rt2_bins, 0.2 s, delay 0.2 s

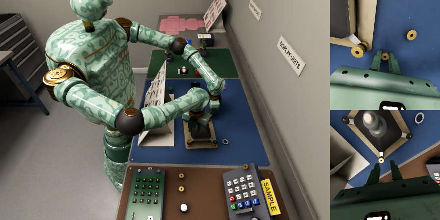R 519 -84 135, 0 0 -100, 99 -15 0, 30. L 572 165 23, 0 0 -100, -31 95 0, 21. Base. Camera 597 -643 848, -25 65 -71, 95 31 -5

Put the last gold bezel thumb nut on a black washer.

0 114 145 126 128 128 149 186 128 128 138 128 128 128 227 128 128 128
